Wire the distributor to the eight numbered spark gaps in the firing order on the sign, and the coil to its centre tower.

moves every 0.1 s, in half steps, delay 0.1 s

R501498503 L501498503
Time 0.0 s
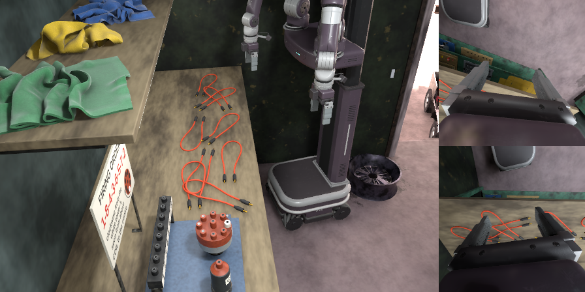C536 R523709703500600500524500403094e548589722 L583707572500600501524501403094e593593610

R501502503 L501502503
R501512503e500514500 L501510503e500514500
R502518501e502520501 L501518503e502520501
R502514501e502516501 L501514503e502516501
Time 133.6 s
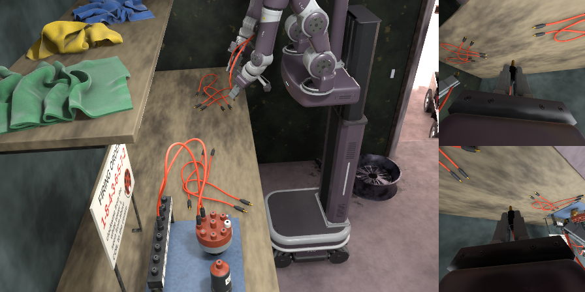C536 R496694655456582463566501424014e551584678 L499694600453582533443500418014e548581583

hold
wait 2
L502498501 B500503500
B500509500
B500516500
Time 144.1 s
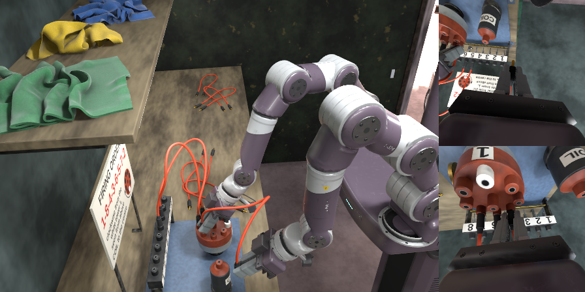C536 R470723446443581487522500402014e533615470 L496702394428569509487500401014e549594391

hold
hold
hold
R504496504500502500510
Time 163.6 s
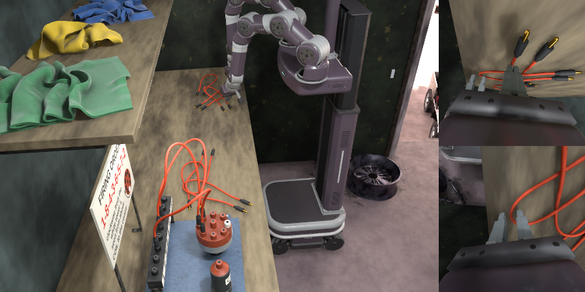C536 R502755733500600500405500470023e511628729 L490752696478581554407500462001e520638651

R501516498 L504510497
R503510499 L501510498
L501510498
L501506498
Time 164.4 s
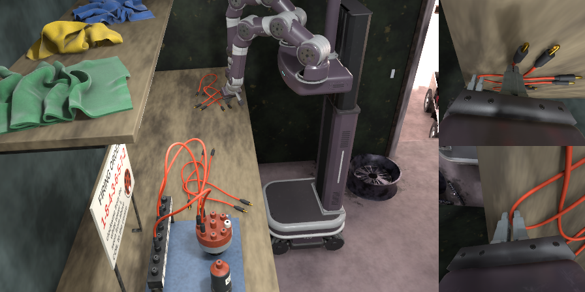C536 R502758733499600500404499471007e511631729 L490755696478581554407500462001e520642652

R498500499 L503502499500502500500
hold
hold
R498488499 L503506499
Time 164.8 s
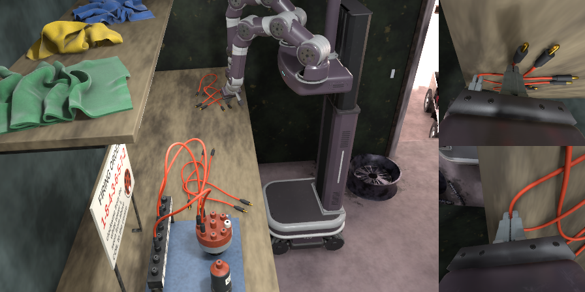C536 R502758733500600500404500471006e511631729 L490755696478581554407500463001e519642652

R498474499500498500500 L503510499
R501456498500496500500
R501444498500492500500
R496438498501482503500
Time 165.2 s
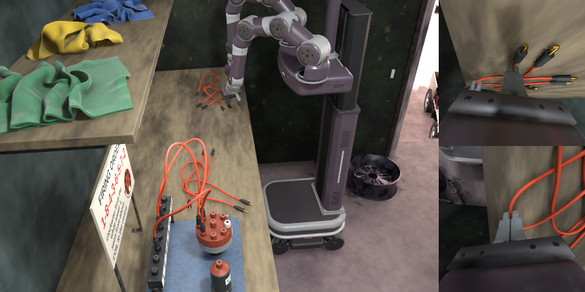C536 R502751733499600500405499469006e511626729 L490755696478581554407500463001e519642652

R495438497500472504500
R494438499501466507500
R496442500501464507500
R493444501501462507500
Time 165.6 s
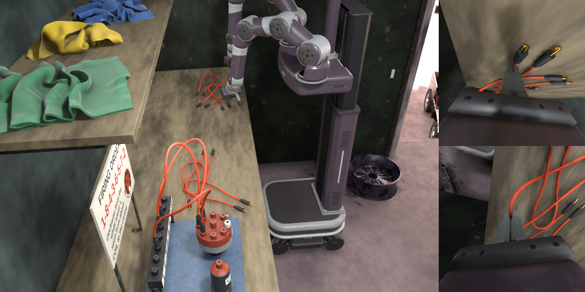C536 R500738733494600500414495450006e517614727 L490755696478581554407500463001e519642652

R491446500502462505500
R491448500502464505500
R493450501504464506500
R493450501504464506500
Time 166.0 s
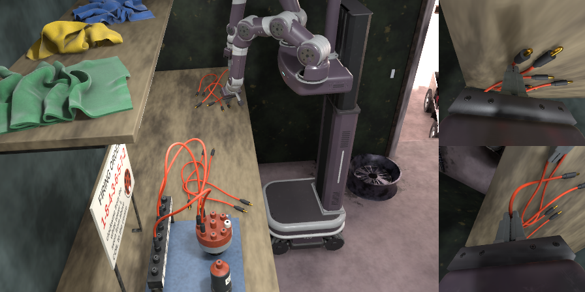C536 R498727734489599500431492428006e525605724 L490755696478581554407500463001e519642652

R491450500504464506500
R491452500505462507500
R491452500505462507500
R493452501506464505500
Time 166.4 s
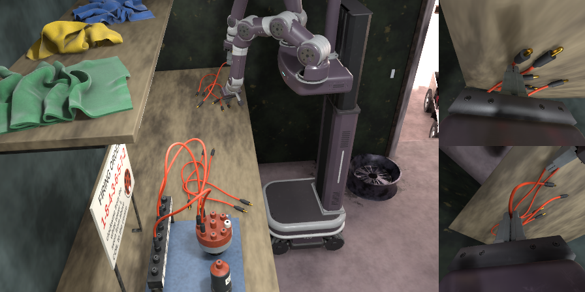C536 R496717734484599500454492412006e533599721 L490755696478581554407500463001e519642652

R493454501506464505500
R493454501508464506500
R491454500508464506500
R491454500509464504500
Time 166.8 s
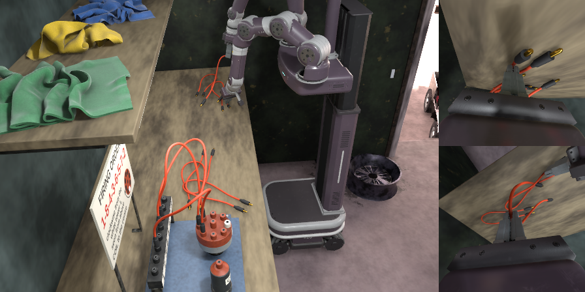C536 R494707734479598500479496402006e540593718 L490755696478581554407500463001e519642652

R490454502509464504500
R493454501509464504500
R493454501511464505500
R492454503511466505500
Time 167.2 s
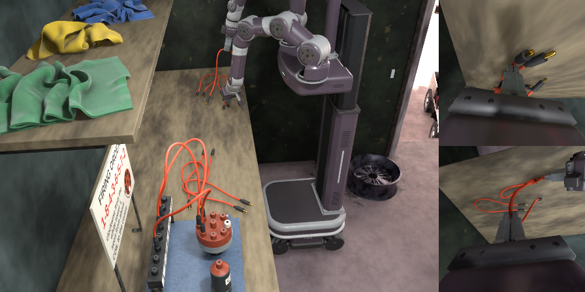C536 R492698735475597500506502400006e546589715 L490755696478581554407500463001e519642652

R492454503511466505500
R493454501512464504500
R491454500512464504500
R491454500513466504500
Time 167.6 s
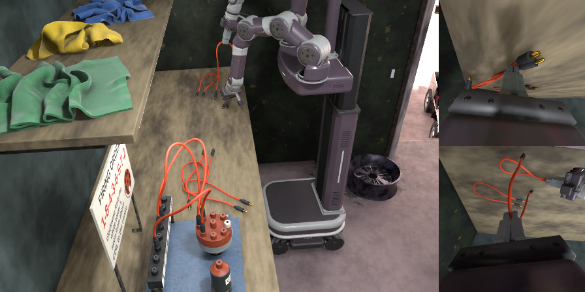C536 R490688735471596501532511406006e552586713 L490755696478581554407500463001e519642652

R493456501513466504500
R491456500513466504500
R490456502513466504500
R490454502513464504500
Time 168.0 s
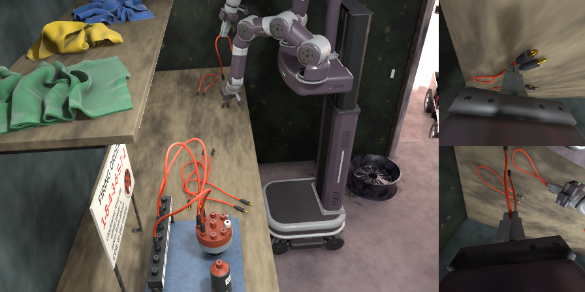C536 R488679736468595503554521419006e557583710 L490755696478581554407500463001e519642652

R493456501513466504500
R491456500513466504500
R492456498516466503500
R491456496516466503500
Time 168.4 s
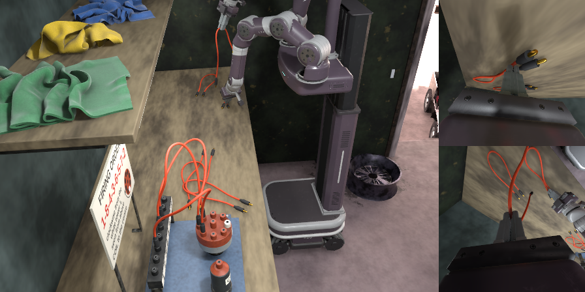C536 R487669736464593504572531438006e561581708 L490755696478581554407500463001e519642652

R489454495516466503500
R489456490517466502500
R489460486517466502500
R487460480515468501500
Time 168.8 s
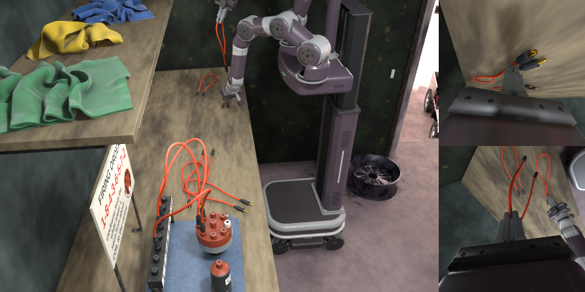C536 R484660735461592506584538462006e565580706 L490755696478581554407500463001e519642652

R485462472517468502500 L504506497
R481466457517468502500 L504486496
R480470441517468502500 L506462492
R478480422513474502500 L504434487
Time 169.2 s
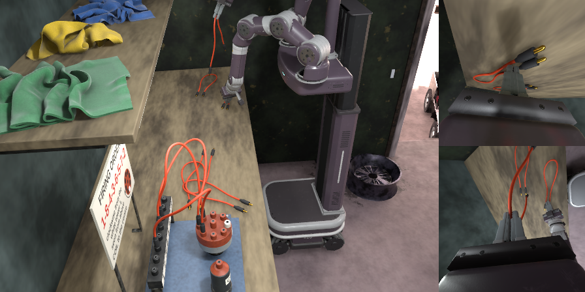C536 R480653728459591508590542489006e568579704 L490753695479581554407500463001e520641651

R479492407508482502500 L506420478
R480504401504488504500 L501426458500498500500
R478514400 L494440439498496499540
R475518401497498505500 L489456423498494499540
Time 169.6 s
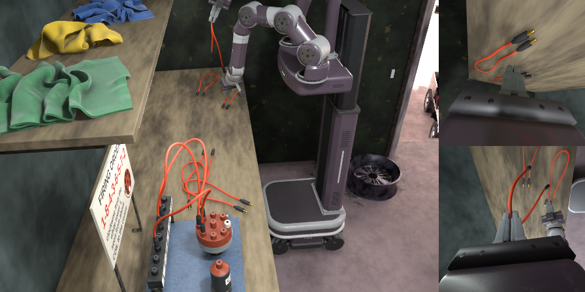C536 R475652709456589509590544503006e567579702 L491738689478581554408500462001e521626647

R477518402496498507500 L486466415499492502540
R478520400496498509500 L483474412499492502540
R480520401495498511500 L484480410498492499500
R479522403493500510500 L484484410498490499500
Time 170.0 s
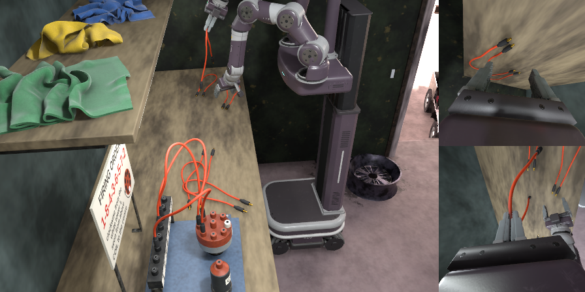C536 R470656688451587507587548504006e562580700 L487731671474582552410499457080e520618635

R480524405491500509500 L482486409498490499500
R480528410491500509500 L481490408498488499500
R483530418491502509500 L481490408498488499500
R485532430491502509500 L482490409500488500500
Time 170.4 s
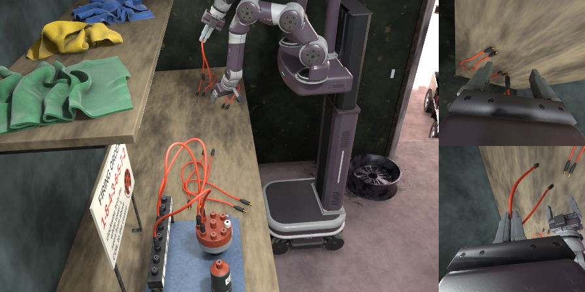C536 R465661669446584503584554501006e555583694 L483728652471582549413500450080e518614622

R487536440492502507500 L482490409500486500500
R491544455493500505500 L482490411498486499500
R494552468494500504500 L483490413498486499500
R498560486 L486492429500488500500
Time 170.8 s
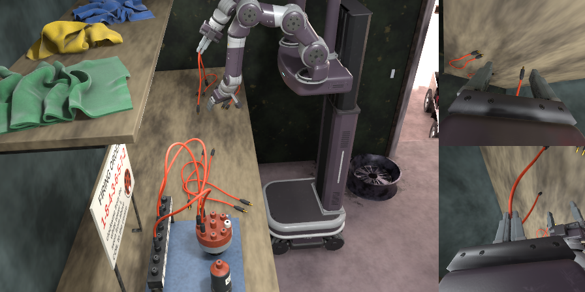C536 R462670657442582499582558498006e549588688 L479726633467582547418500442080e517612608

R502560496 L492494449500492500500
R503546504 L495496473
R503528504
R503518504498500499500
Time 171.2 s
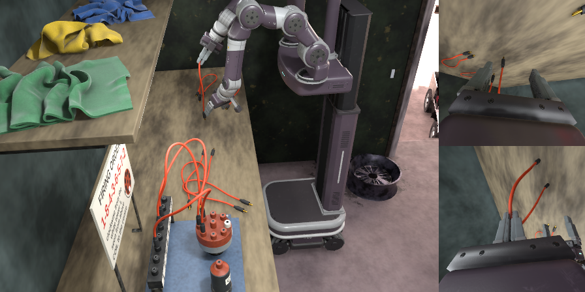C536 R462681655442581498581558497006e545593685 L477725624465582545421500438080e517611600

R504514502
R504512502
R502510501
R502512501
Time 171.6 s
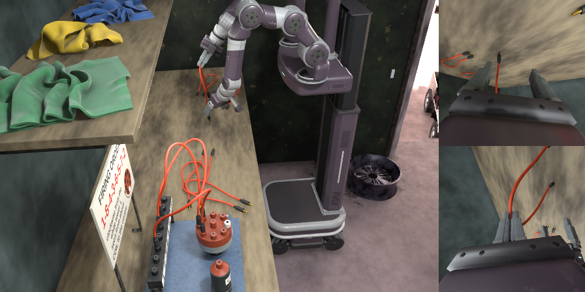C536 R462684655442582498582558497006e544595685 L477725624465582545421500438080e517611600

R504512502
R502512501
R502512501
R502512501
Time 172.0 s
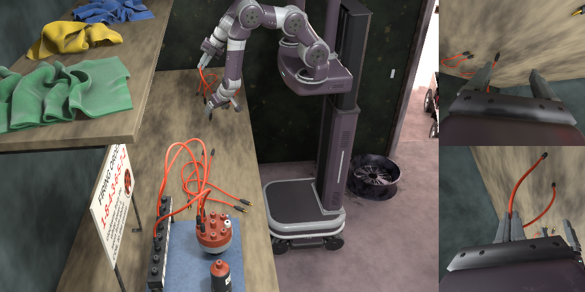C536 R462687655442582498582557497006e543597684 L477725624465582545421500438080e517611600

R502510501
R504506502
hold
hold
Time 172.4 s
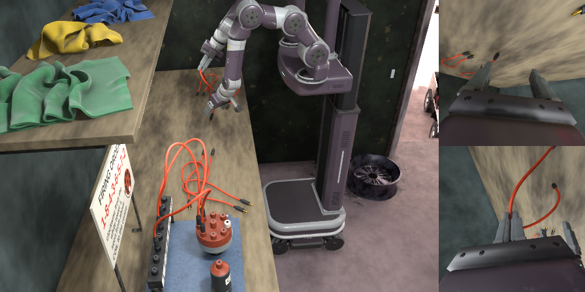C536 R462689655442582498582557497006e542598684 L477725624465582545421500438080e517611600

hold
hold
hold
R501498503
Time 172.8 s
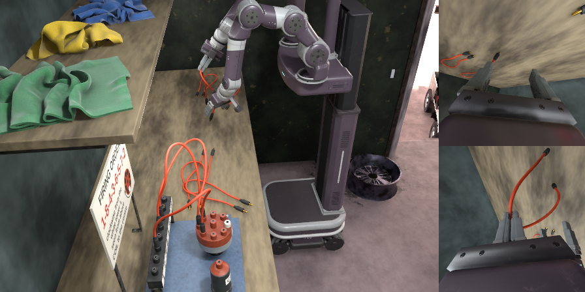C536 R462689656442582498582557497006e543598684 L477725624465582545421500438080e517611600

L501498503
hold
L503498504
hold
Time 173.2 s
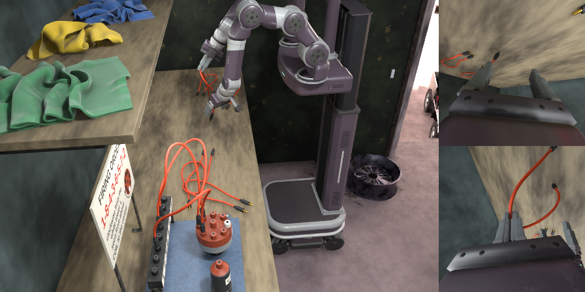C536 R462689656442582498582557497006e542598684 L477725624465582545421500438080e517611600

hold
hold
hold
hold
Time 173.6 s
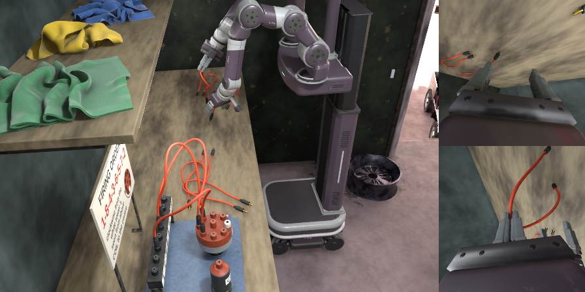C536 R462689656442582498582557497006e542598684 L477725625465582545421500438080e517611600

hold
hold
hold
hold
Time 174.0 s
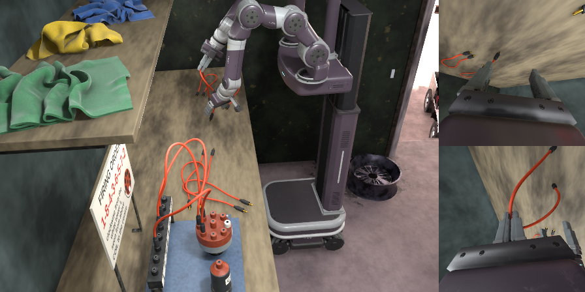C536 R462689656442582498582557497006e542598684 L477725625465582545421500438080e517611600

hold
hold
hold
hold
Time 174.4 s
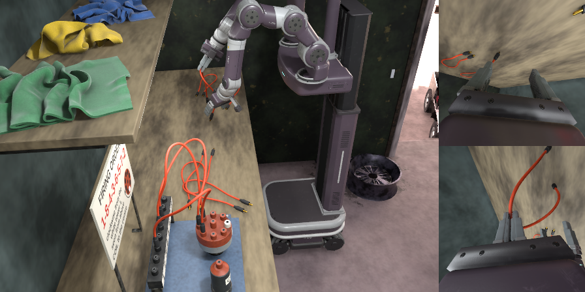C536 R462689656442582498582557497006e542598684 L477725625465582545421500438080e517611600

hold
hold
hold
hold
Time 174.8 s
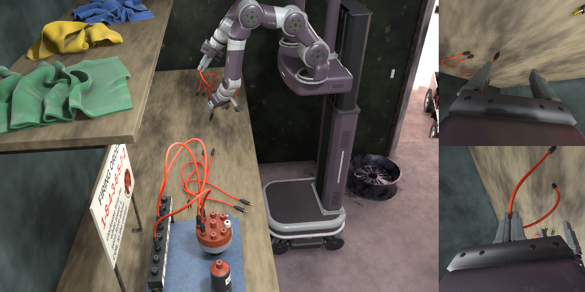C536 R462689656442582498582557497006e542598684 L477725625465582545421500438080e517611600

hold
hold
hold
hold
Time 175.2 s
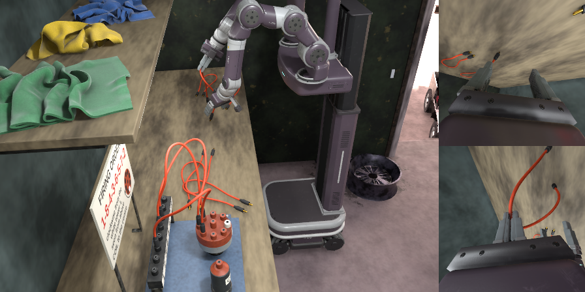C536 R462689656442582498582557497006e542598684 L477725625465582545421500438080e517611600

hold
hold
hold
hold
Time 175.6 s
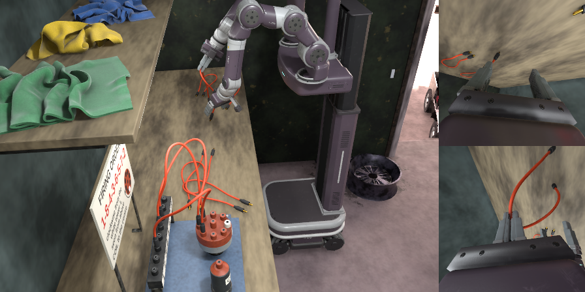C536 R462689656442582498582557497006e542598684 L477725625465582545421500438080e517611600

hold
hold
hold
hold
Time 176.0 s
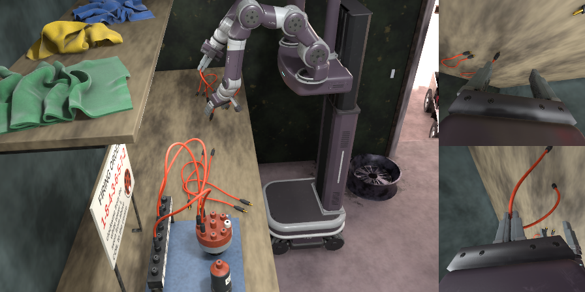C536 R462689656442582498582557497006e542598684 L477725625465582545421500438080e517611600

hold
hold
hold
hold
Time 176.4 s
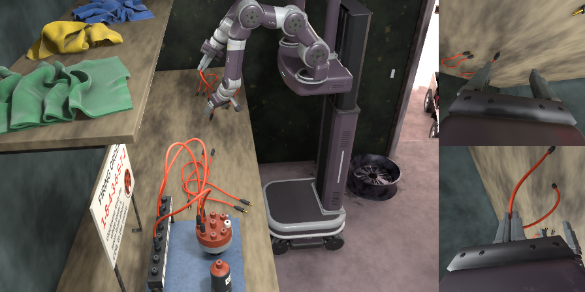C536 R462689656442582498582557497006e542598684 L477725625465582545421500438080e517611600

hold
hold
hold
hold
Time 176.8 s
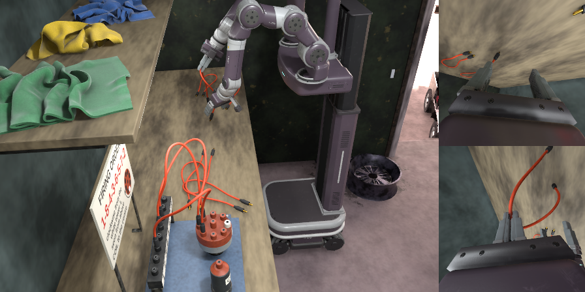C536 R462689656442582498582557497006e542598684 L477725625465582545421500438080e517611600

hold
hold
hold
hold
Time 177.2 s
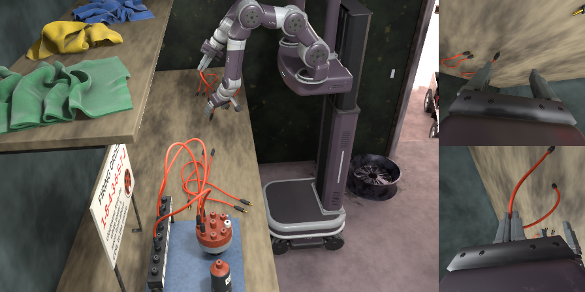C536 R462689656442582498582557497006e542598684 L477725625465582545421500438080e517611600

hold
hold
hold
hold
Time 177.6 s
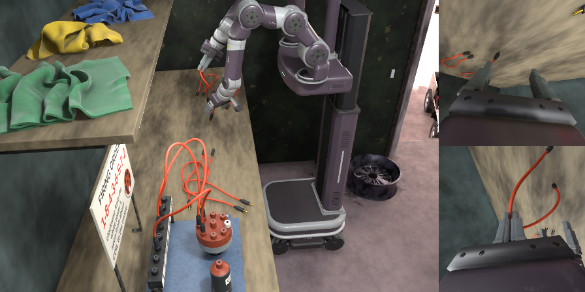C536 R462689656442582498582557497006e542598684 L477725625465582545421500438080e517611600

hold
hold
L500506509498504504465
L498516517499512506500
